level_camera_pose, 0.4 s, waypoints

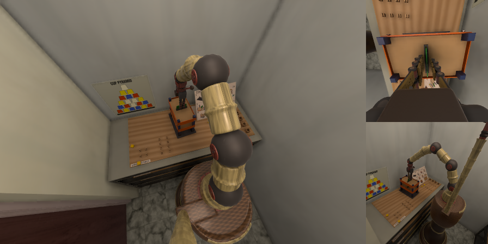R -11 769 638, 0 100 0, -34 0 94, 20. Base. Camera 1053, 0 85 53, 100 0 0
R497692410500600500466500594020 B500500500

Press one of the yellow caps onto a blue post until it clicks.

R497690409500600500466500594020
